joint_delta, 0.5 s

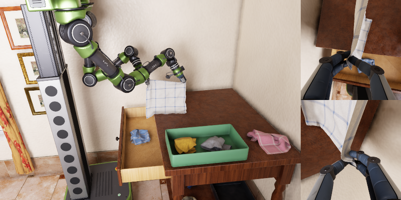R joints -30 30 82 -25 -92 -57, 680 93 978, 48 45 -75, -16 89 43, 0, tips 0 -3 145, 12 4 147, -12 1 146. L joints -12 -10 136 29 -97 101, 439 118 978, 42 10 -90, -4 -99 -13, 0, tips 0 3 141, 12 -4 144, -12 -4 143. Torso joints 651. Base. Camera 258 -1309 1542, 12 89 -43, 99 -16 -5

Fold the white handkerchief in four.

R462536359489586573500t500531479i500474485m500477486 L563459452483551412500t500480486i500518490m500514492 B500500500
